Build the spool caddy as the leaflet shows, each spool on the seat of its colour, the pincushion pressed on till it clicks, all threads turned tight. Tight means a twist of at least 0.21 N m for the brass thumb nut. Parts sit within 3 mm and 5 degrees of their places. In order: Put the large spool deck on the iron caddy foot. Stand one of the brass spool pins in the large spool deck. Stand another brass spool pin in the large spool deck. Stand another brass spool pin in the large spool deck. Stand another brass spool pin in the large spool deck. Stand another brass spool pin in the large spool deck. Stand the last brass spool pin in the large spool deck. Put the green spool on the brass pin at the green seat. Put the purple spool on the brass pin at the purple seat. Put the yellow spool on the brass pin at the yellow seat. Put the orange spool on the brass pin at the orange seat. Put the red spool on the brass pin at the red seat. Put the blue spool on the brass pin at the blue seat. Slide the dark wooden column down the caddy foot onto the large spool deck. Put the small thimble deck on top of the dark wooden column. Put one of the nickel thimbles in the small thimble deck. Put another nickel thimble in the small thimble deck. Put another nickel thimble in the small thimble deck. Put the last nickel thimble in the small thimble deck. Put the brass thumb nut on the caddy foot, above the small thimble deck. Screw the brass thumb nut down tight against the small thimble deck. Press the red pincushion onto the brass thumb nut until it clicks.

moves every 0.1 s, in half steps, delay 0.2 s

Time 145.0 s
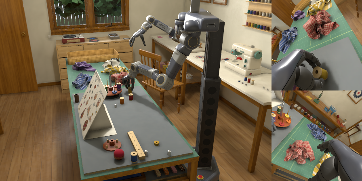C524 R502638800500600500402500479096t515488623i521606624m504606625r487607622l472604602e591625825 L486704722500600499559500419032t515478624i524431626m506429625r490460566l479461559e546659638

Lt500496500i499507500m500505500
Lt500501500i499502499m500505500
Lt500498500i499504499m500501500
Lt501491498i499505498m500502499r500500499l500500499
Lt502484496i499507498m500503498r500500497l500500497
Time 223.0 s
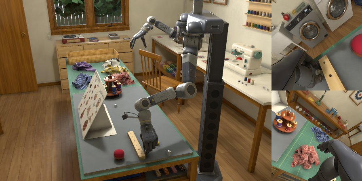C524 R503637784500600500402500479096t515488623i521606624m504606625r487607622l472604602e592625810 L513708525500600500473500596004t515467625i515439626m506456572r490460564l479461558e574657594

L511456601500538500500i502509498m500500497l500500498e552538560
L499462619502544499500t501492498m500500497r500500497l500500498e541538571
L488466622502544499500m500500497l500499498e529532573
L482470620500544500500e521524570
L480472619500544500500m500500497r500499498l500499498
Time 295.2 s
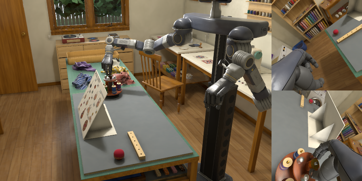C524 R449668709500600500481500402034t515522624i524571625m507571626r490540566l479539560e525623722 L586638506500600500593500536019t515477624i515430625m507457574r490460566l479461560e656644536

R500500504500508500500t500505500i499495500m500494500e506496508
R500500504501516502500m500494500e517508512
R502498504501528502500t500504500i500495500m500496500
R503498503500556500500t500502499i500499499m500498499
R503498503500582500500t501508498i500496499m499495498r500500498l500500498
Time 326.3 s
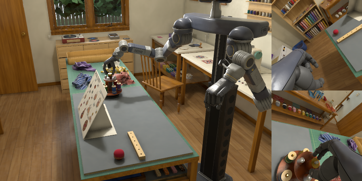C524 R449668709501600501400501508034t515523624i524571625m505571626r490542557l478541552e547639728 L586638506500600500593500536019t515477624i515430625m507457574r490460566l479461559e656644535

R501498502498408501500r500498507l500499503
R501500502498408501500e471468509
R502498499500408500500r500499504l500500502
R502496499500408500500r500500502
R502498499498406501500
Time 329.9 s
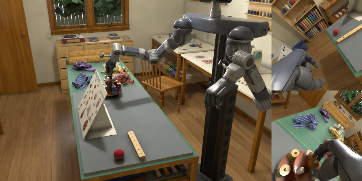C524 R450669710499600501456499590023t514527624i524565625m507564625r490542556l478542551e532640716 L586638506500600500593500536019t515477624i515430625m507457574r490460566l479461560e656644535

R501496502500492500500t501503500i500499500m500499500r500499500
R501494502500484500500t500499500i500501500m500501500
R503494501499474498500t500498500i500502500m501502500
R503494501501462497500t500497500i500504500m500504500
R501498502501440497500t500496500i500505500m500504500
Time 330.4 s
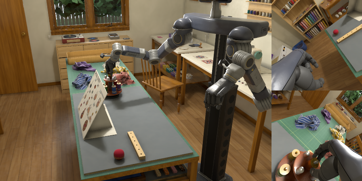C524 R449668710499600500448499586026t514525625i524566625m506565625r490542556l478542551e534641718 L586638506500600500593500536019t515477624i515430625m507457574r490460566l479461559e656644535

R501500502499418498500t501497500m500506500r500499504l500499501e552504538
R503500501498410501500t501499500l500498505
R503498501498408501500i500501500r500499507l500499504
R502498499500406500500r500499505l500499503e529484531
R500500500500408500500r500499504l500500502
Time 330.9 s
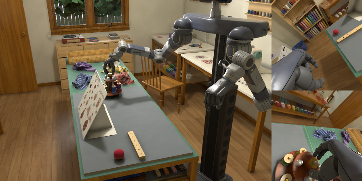C524 R449668710500600501406500534035t514521625i524571625m507571625r490541560l478540554e546641726 L586638506500600500593500536019t515477624i515430625m507457574r490460566l479461559e656644535

R500500500498408501500r500500502
R502498499497406499500r500500502l501500502
R502498499497406499500r500500502
R502498499498408501500l500500502
R502498499498408501500l500500502
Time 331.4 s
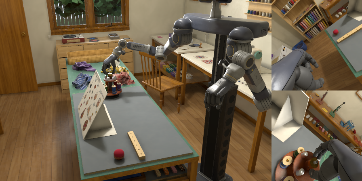C524 R449668710501600501414501449035t514522625i524571625m507572625r490540565l478540557e543634730 L586638506500600500593500536019t515477624i515430625m507457574r490460566l479461560e656644535

R502498499500412500500e422442478
R501498497500432500500
R502498499501456502500
R504500500500474500500
R504500500500484500500l500499500
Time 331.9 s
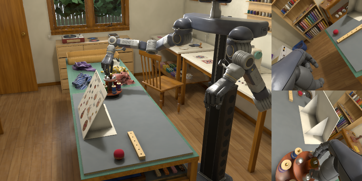C524 R448668710500600500471500404035t514522625i524571625m507572625r490540566l478540559e527622725 L585638506500600500593500536019t515477624i515430625m507457574r490460566l479461559e656644535

hold
R503500501
hold
hold
R503500501500504500500t501505500i500496500m500496500
R503500501500508500500t501506500i500495500m500495500
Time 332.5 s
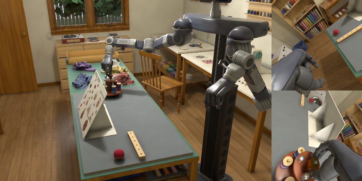C524 R449669710500600500481500402035t514522625i524571625m507572625r490540566l478539559e525621724 L586638506500600500593500536019t515477624i515430625m507457574r490460566l479461560e656644535

R503498501500516500500m500495500
R503498501500530500500t500505500i500495500m500495500
R503498501500556500500t500503499i500499500m500499500e556536527
R505498502501582502500t501507498i499497499m499498499r500500498l501501499
R505498502501592502500t502511497i499496498m499497498r500500497l501501497
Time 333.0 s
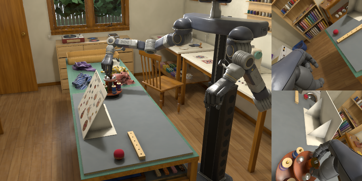C524 R449669710500600501463501407025t514526625i524567626m507566625r490540566l478539559e532626727 L585638506500600500593500536019t515477624i515430625m507457574r490460566l479461559e656644535

R504498500498596501500t503510497i499495498
R502498499498596501500t503510498i499493499m500495499r500500497e549530506
R502496499498596501500i499493499m500496499r500500497l500500498
R502496499500596500500l500500498
R502498499500596500500r500500497l500501498
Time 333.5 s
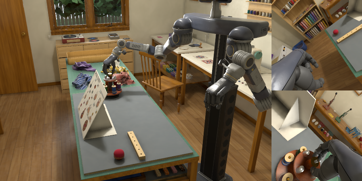C524 R449669711501600500405501469022t514528624i524567625m506564625r490540563l479540557e548637730 L586638506500600500593500536019t515477624i515430625m507457574r490460566l479461560e656644535

R502498499501596502500t503511497r500500497l501501498
R502498499501596502500e455506470
R502498499502596499500m500498499r500501497l500501498
R501496502502592499500
R501496502502576499500
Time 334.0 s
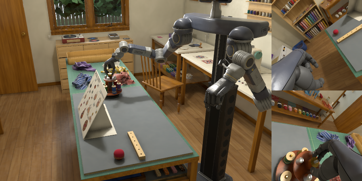C524 R450669710499600500417500556022t514528624i524566625m506564625r491540559l479541553e541641723 L586638506500600500593500536019t515477624i515430625m507457574r490460566l479461559e656644535

R501496502502554499500r499501499l500501498e454484472
R501496502502530499500
hold
R502496504499502498500t505512497r500502499
hold
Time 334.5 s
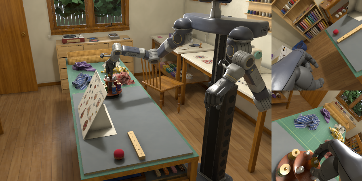C524 R450669710499600501455499590022t513528624i524566625m506564625r490542556l478542551e532639717 L586638506500600500593500536019t515477624i515430625m507457574r490460566l479461559e656644536

Rt504509498i499496498r500501500
R501496502502492499500t501503500i500498500m500499500r500499500
R501494502502484499500t499499500i500501500m500501500
R501494502499474498500t499498500i500502500m500503500r500499500
R501494502499462498500t500497500i500504500m500504500
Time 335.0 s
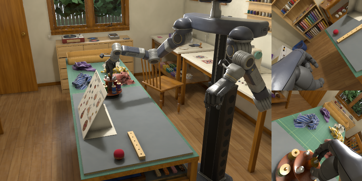C524 R450669710499600501452499588024t514527624i524566625m506564625r490542556l478542551e533639718 L586638506500600500593500536019t515477624i515430625m507457574r490460566l479461559e656644536

R501498502499440498500t500496500i500505500m500505500e541504532
R501500502500420500500t501497500m500504500r500499502l500499501
R503498503500410500500t501498500m500503501r500499506l501498505e554500537
R503498501500406500500l500498504
R501498502500406500500t501500500m500501500l501498506
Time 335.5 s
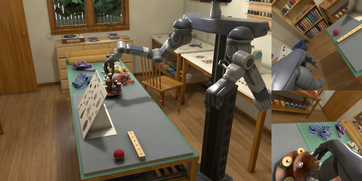C524 R449668710500600501414500550034t514522624i524572625m506570625r490541557l478542551e544640726 L586638506500600500593500536019t515477624i515430625m507457574r490460566l479461559e656644535

R500500500498408501500r500500502l500500503
R500500500497408499500r500500502l500500503e498472519
R501498502500408500500r500500502l500500502
R501498502498408501500r500500502
R502498499497406499500r500500502
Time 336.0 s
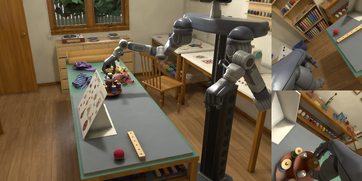C524 R449668710501600501406501466035t515522624i524572625m506571625r490541563l478540558e546634731 L586638506500600500593500536019t515477624i515430625m507457574r490460566l479461559e656644535

R501498497500406500500r500500502l500500501
R501498497500412500500
R504498498498434501500
R504498498498456501500
R504502500500474500500
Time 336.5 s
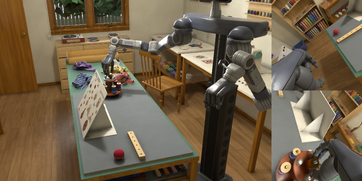C524 R449668710500600500463500407035t515522624i524572625m506571625r490541566l478540559e529624726 L585638506500600500593500536019t515477624i515430625m507457574r490460566l479461560e656644536

R503502501500484500500
hold
hold
hold
R503498501503504501500t500505500i500495500m501496500
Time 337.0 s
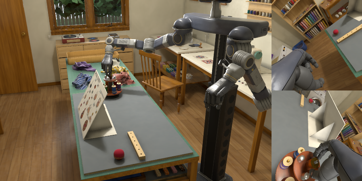C524 R449669710500600499481499402035t515522624i524572625m506571625r490541566l478540559e524621723 L586638506500600500593500536019t515477624i515430625m507457574r490460566l479461559e656644536

R503498501503508501500e511502510
R504498500500516500500t500505500i500495500m500496500
R503498501498528501500t501500500i500495500m500496500
R503500501500556500500t501500500i500498500m500498501
R503498501500582500500t501505499i499498499m500499500e575548530
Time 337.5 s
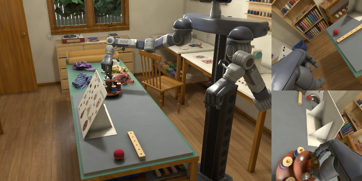C524 R449669710500600500472500404026t514526625i524567626m506567625r490541566l478540559e529623726 L585638506500600500593500536019t515477624i515430625m507457574r490460566l479461559e656644535

R503498503500594500500t501510498i499497499m500498499r500500497l501500498
R503498503498596501500t501513497i499495499m500497498
R503498501499596503500t501511497l501500497
R502498499501596502500i499492498m500495498r500500497e529540487
R500498500500596500500t502510498l501500498
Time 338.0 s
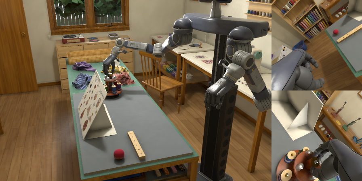C524 R449669710500600500412501453023t514528624i524567626m507566625r490541563l479540558e547635731 L586638506500600500593500536019t515477624i515430625m507457574r490460566l479461560e656644535

R501498502500596500500r500500497l500500498
R503496503500596500500t505511498i498494499m499496499r500500497l500500498
R503496503500596500500
R502498499500596500500t507511497r500501497l500501498
R502498499502594499500e433488460
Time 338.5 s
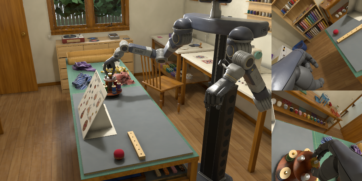C524 R449669711500600500408500540021t511528624i524565626m506563624r490540560l479540554e544642724 L585638506500600500593500536019t515477624i515430625m507457574r490460566l479461560e656644535

R500498496502576499500t509511498i499494498l500501498
R498498495502554499500t511510498r499501498l500501498
R498498495499530498500t513510498i499494498
Rl500501499
R498498496r500501499
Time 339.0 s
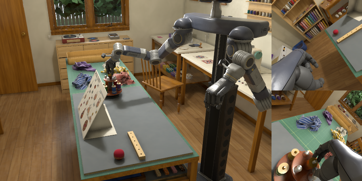C524 R450669711499600501454499589018t508530623i524564625m506562624r490542557l478541552e532641716 L586638506500600500593500536019t515477624i515430625m507457574r490460566l479461559e656644535

hold
R496498495500498500500t510507499i499495499r500501500
R496496495500492500500t503502500i500498500r500500501
R498496495499484498500t500499500i500501500m500501500r500499500
R498496496499474498500t500498500i500502500m500502500
R499496498499462498500t501498500i500503500m500504500e522498523
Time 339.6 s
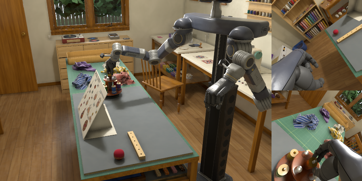C524 R450669711499600501452499588019t507529623i524565626m506562624r490542556l478542551e533641716 L586638506500600500593500536019t515477624i515430625m507457574r490460566l479461559e656644535

R500498500499440498500t501497500i500504500m500504500
R501498502499418498500t505495501i500505500m500507501r500498503l501498503
R503498503500410500500t507495500m500506501r500499506l500499503e552500538
R503498503500408500500t508496500r500499505l501498506
R503500501500408500500t504499500l500499503
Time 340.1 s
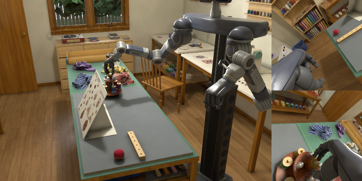C524 R449668710500600500413500550031t510523624i524570626m506569624r490540557l478541552e544641724 L586638506500600500593500536019t515477624i515430625m507457574r490460566l479461559e656645535

R500500500497408499500r500501504
R500500500497406499500l500500502
R501498502498406501500r500501503
R502498499500406500500r500500502
R502498499500408500500l500500502e445454499
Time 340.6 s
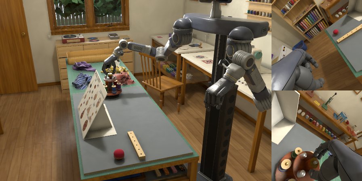C524 R449668710500600501406501465035t515521624i524572626m506571625r490541564l478539557e546636730 L586638506500600500593500536019t515477624i515430625m507457574r490460566l479461560e656644535

R502498499498408501500r500499501
R502498499498412501500
R501498497498432501500
R504500498500456500500l501500500
R504500500502474499500
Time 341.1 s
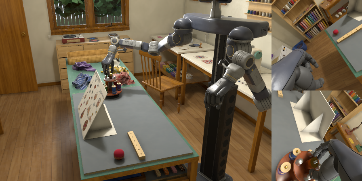C524 R449668710500600500463500407035t515521624i524572626m506571625r490540566l478539559e529624726 L585638506500600500593500536019t515477624i515430625m507457574r490460566l479461559e656644535

R504500500500484500500
R503500501
hold
hold
R502498499502504499500t500504500i500495499m501497500
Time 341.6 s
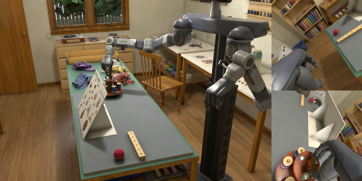C524 R449669710500600500481500402035t515521624i524572626m506571625r490540566l479539559e524621723 L586638506500600500593500536019t515477624i515430625m507457574r490460566l479461559e656645535

R502498499502508499500t500505500i500494499m501496500
R504500500500516500500i500495500
R505500502501530502500t500504500i500497500m500496500
R503498503501556502500t500499500i500497500m500496500e557536529
R503498501500582500500t501500500i500499500m500501500
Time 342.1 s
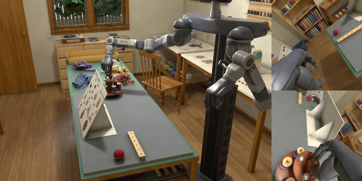C524 R449669710500600500472500404027t515525624i524566625m507568625r490540566l479539559e529624725 L585638506500600500593500536019t515477624i515430625m507457574r490460566l479461559e656644535

R503498501498594501500t501505499i499498500m499500500r500500499l500500499
R503498503498596501500t501510498i499496499m499498499r500500497l500500497e566542514
R503498501498594501500t501511497i499494498m500496498
R502498499500594500500t502509498m500497499r500500497
R503498501500596500500t503510498i499493498m500496499r500500497l501501498
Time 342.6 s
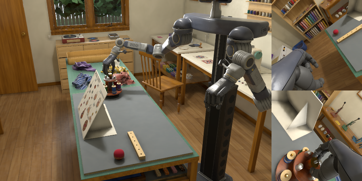C524 R449669710501600500412501453024t514527624i524567626m506566625r490540564l479540558e546636730 L586638506500600500593500536019t515477624i515430625m507457574r490460566l479461560e656645535

R503498501501596502500t505510498l501501498
R504498498500596500500t507509498r500500497l501501498e475512474
R503498497500598500500t509509498i498493498r500500497l500500498
R502498495500598500500
R501498493500592500500t511508499r500501497l500500498e433492460
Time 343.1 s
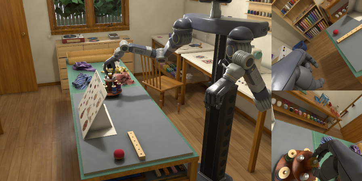C524 R449669711500600500408500540019t509530623i524565625m506562624r490540560l479541554e544641725 L585638506500600500593500536019t515477624i515430625m507457574r490460566l479461560e656644535

R499498489500574500500t512508499i499495499l500501498
R498498492502554499500
R497500493501530497500r499501499l500501499
R498500495499510498500i499494499
Rr499501499
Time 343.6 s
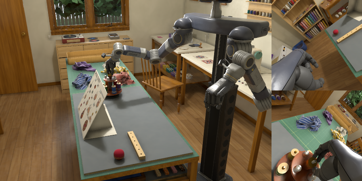C524 R450669711499600501454499589016t509532623i523563625m506562623r490541557l478541552e532640717 L586638506500600500593500536019t515477624i515430625m507457574r490460566l479461559e656644535

Rr500502499l500500499
hold
R495500494499498498500t509505499i499496499r500501500
R495498494499492498500t503502500i500499500r500499500l500500501
R495496494499484498500t500499500i500501500m500501500
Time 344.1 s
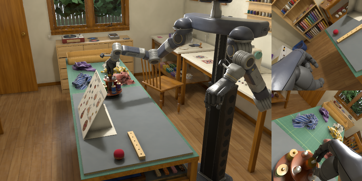C524 R450669711500600501456499590016t509531623i523563625m506562623r490543556l478542551e532640717 L586638506500600500593500536019t515477624i515430625m507457574r490460566l479461559e656644535

R496496495500474500500t501498500i500502500m500502500r500499500
R498494496498460501500t503498500i500503500m500504500e523500522
R500496500499434498500t504497500i500504500m500505500
R501498502499410498500t508494501i500507500m500507501r500500503l501498502e556502540
R503500501499398498500t510494501m500506501r500499504l500499502
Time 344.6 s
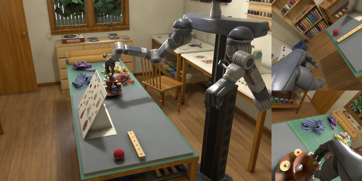C524 R449668710500600501428499569025t506526623i523566625m506565623r490542556l478542552e538640722 L585638506500600500593500536019t515477624i515430625m507457574r490460566l479461560e656644535

R503500501499396498500t509495501m500505501r500499507l501498505
R501500502498400501500t504498500r500499506l500500504e527480530
R501498502498406501500t500501500
R501498502498426501500t499501500m500501501r500500502l500500502
R500500500498452501500r500500502
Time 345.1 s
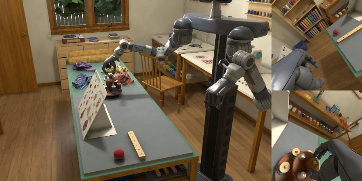C524 R449668710500600501402500482036t516520624i523572625m506572625r490540564l478540557e548637730 L586638506500600500593500536019t515477624i515430625m507457574r490460566l479461560e656644535

R502502499498472501500
R503500501500482500500l501500501
R504500500500490500500
hold
Rl500499501
